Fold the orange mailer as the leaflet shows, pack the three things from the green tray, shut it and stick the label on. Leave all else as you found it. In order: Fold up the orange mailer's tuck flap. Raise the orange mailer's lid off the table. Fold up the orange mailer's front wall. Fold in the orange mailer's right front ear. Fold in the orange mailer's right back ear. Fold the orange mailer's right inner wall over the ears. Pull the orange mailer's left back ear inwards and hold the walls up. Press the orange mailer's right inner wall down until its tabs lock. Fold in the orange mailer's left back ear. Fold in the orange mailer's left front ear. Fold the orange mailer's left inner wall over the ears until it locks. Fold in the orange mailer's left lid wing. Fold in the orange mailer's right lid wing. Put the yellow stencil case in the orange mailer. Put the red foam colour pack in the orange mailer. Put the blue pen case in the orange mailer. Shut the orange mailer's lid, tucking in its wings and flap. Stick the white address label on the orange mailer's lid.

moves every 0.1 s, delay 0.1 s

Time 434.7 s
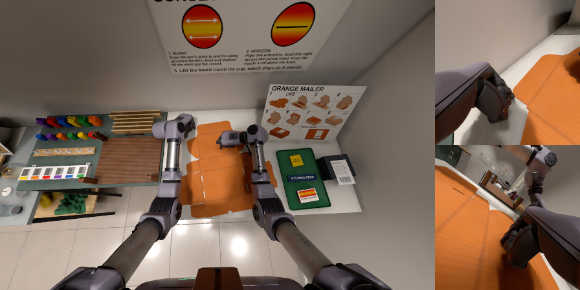C569 R504689323462593503408462507000t521544580i520547624m505543574r489540566l473537559e543642244 L465686349526596506471514405000t521456581i520454624m505457574r489460566l473462560e453641244

Ri501507502 L505509501
L509503502
L511502503499502500500i500498501
L510502505499504500500
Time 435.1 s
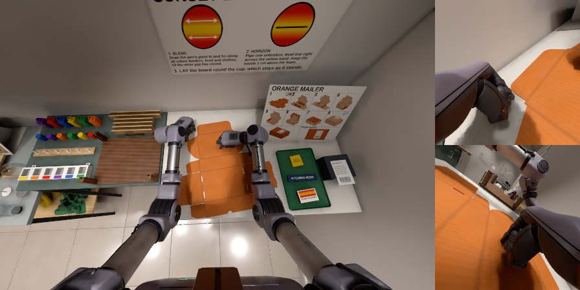C568 R504690323462593503408462507000t521544580i520548625m505544574r489540566l473537559e543642244 L466690350527596508472516405000t521456581i520455624m505457574r489460566l473462560e454641244

Ri501507502 L509502506500506500500
L509502505500506500500i500495502
Ri501507502 L509502505500506500500i501493503
L508502506500506500500
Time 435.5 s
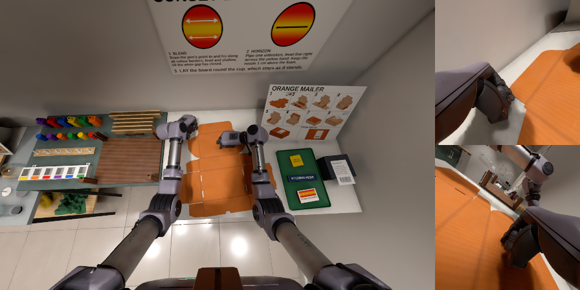C568 R504690323462593503408462507000t521544580i521549625m505543574r489540566l473537559e543642244 L469690352527596506465516408000t521456581i520458623m505457574r489460566l473462560e454639248

L508502506499505499500i501492503
L508502505499505500500i501492503
hold
L504502500500502500500i501491503
